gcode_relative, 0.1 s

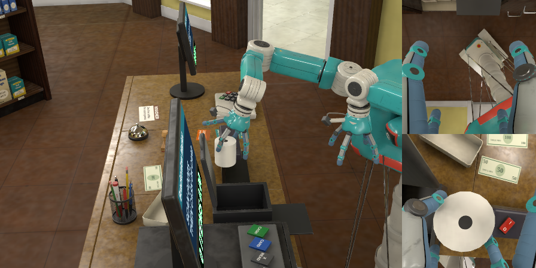R 482 -443 213, 23 -29 -93, -97 -19 -18, 65, tips 0 -47 126, 100 0 105, 0 32 127, -75 0 122. L 348 -69 274, 0 0 -100, 0 -100 0, 126, tips 0 73 123, 73 0 123, 0 -73 123, -73 0 123. Camera 1560 536 1116, -60 -61 -51, -70 72 -4

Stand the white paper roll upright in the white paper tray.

T1 G91 G1 X5.1 Y-21.3 Z0.9 A0.0 B-0.1 C3.1 S50.3
